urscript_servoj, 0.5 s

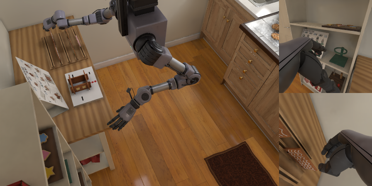R joints 10 46 72 16 -44 -14, 503 -718 196, 0 -62 -79, 100 2 -1, 23, tips 15 27 124, 22 66 125, 5 66 126, -11 40 66, -27 38 59. L joints -52 8 138 -35 -28 90, 298 300 244, 63 -29 -72, -63 -74 -25, 96, tips 15 12 123, 26 -105 124, 5 -106 125, -16 -106 122, -40 -102 103. Torso joints 713. Base. Camera 411 982 1425, -22 -54 -81, -92 38 -1
servoj([0.1824, 0.7943, 1.2546, 0.2736, -0.7645, -0.2482]) # right
rq_move(193) # right
set_thumb([0.015, 0.027, 0.124]) # right
set_index([0.022, 0.066, 0.125]) # right
set_middle([0.005, 0.066, 0.126]) # right
set_ring([-0.011, 0.040, 0.066]) # right
set_little([-0.027, 0.038, 0.059]) # right
servoj([-0.9074, 0.1388, 2.4078, -0.6138, -0.4888, 1.5773]) # left
rq_move(0) # left
set_thumb([0.015, 0.012, 0.123]) # left
set_index([0.026, -0.105, 0.124]) # left
set_middle([0.005, -0.106, 0.125]) # left
set_ring([-0.016, -0.106, 0.122]) # left
set_little([-0.040, -0.102, 0.103]) # left
set_torso([0.713])
set_base([0.000, 0.000, 0.0000])

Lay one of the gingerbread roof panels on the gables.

servoj([0.1813, 0.7919, 1.2569, 0.2713, -0.7657, -0.2458]) # right
set_thumb([0.015, 0.028, 0.124]) # right
set_index([0.022, 0.065, 0.125]) # right
set_middle([0.005, 0.065, 0.125]) # right
servoj([-0.9101, 0.1554, 2.4047, -0.6300, -0.4912, 1.6069]) # left
set_base([0.013, -0.057, -0.0004])
